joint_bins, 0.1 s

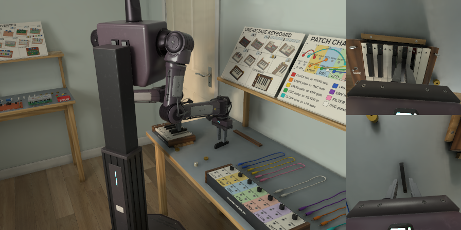R joints -16 -4 23 102 -38 -85 -145, 342 -307 44, 0 0 -100, 35 94 0, 30. L joints -2 2 -46 93 -8 -90 23, 318 -46 62, 1 0 -100, -51 -86 0, 10. Torso joints 890. Base. Camera -1081 -955 804, 77 52 -37, 55 -84 -4

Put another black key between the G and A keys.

128 128 128 128 128 128 128 70 128 128 128 126 128 130 128 0 128 128 128 128
